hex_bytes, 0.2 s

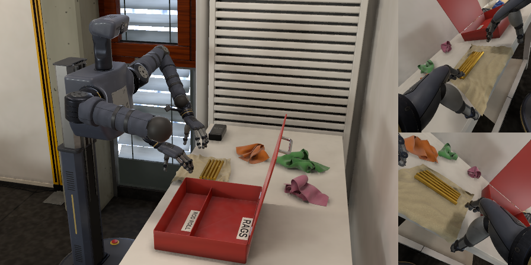R -85 893 1783, 16 99 1, 96 -15 -23, 96, tips 15 -12 123, 21 105 124, 4 106 125, -13 107 121, -28 104 102. L -26 883 2022, -1 97 -24, -67 18 73, 96, tips 15 12 123, 21 -101 126, 4 -106 125, -12 -107 122, -27 -102 104. Base. Camera 1747, 0 38 93, 100 0 0

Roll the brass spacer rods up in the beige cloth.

7FB8187F881E7FF7D20008008008008008008008008008008008008008008008007C17E17EB7C18208A8000800800800800800800800800800800800800800800800800800800
